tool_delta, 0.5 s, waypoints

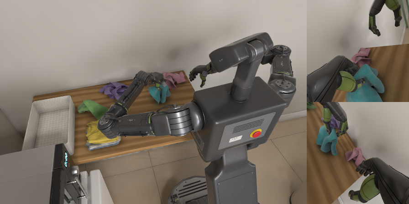R 225 844 1002, -5 100 6, -68 -8 73, 57, tips 15 11 124, 21 83 126, 4 83 126, -12 83 122, -28 85 109. L 9 860 986, 10 97 20, -45 22 -87, 5, tips 21 -36 125, 21 -58 126, 4 -54 125, -12 -78 122, -27 -83 109. Base. Camera 1863, -2 71 71, 100 3 0

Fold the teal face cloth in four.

R500500500t500499500i500500500m500501500r499500500l500500500 L500529501504500500495t497479491i499513495m500505497r500500500l500500500 B500500500
